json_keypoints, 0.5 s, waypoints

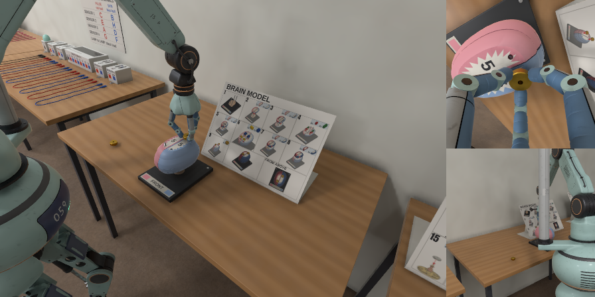R 435 209 159, 1 1 -100, 98 -22 1, 23, tips 0 -19 146, 17 9 146, -17 10 147. Base. Camera 434 -489 598, 14 80 -58, 99 -15 4
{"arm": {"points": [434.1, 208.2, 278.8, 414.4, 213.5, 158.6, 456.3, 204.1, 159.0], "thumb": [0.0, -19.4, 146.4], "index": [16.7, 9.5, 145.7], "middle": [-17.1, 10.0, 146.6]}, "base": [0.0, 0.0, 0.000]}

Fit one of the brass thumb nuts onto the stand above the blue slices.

{"arm": {"points": [433.6, 207.1, 279.4, 430.9, 222.2, 159.5, 439.1, 194.8, 159.3], "thumb": [-1.0, 6.9, 131.3], "index": [-9.8, -6.2, 127.3], "middle": [12.6, -12.1, 122.7]}, "base": [-0.6, 0.1, 0.000]}
